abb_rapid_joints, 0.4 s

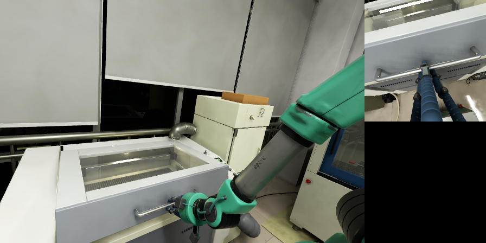R joints -25 -43 97 103 -143 35 134, 547 130 197, 82 1 -57, 29 -87 41, 22. Torso joints 256. Camera 61 487 710, 79 -57 -23, -55 -82 13
MoveAbsJ [-25.0,-43.2,97.3,102.6,-143.4,35.0,133.6], vmax, fine, tool0;
g_MoveTo 22.4;
Set_torso [256.1];

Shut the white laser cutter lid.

MoveAbsJ [-24.6,-27.9,96.4,98.0,-150.0,43.0,141.8], vmax, fine, tool0;
g_MoveTo 13.0;
